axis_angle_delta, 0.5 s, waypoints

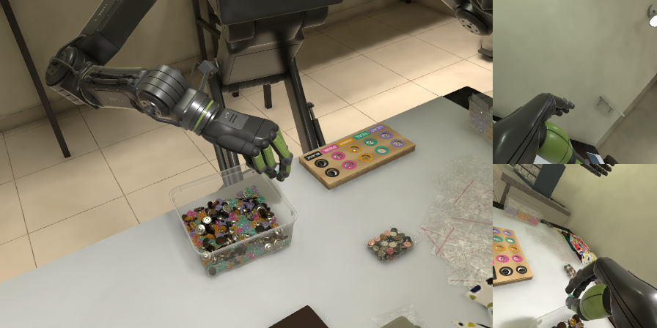R 479 -150 96, 16 32 -93, 57 74 36, 2, tips 15 39 124, 24 56 126, 6 57 126, -10 42 57, -22 41 52. L 544 131 390, 38 -92 -12, -91 -35 -22, 96, tips 15 12 123, 21 -106 124, 4 -106 125, -13 -107 122, -28 -104 102. Camera 1066 -311 602, -77 15 -62, 26 96 -9

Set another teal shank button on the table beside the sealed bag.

right position: 2.2 5.6 -2.2; rotation: 0.02 0.20 -0.98 37.6; gripper: 0.0; thumb: 0.0 0.7 -0.2; index: -0.1 -0.4 -0.1; middle: 0.0 -0.4 -0.2; ring: 0.0 0.0 0.0; little: 0.0 0.0 0.0
left position: 0.0 0.0 0.0
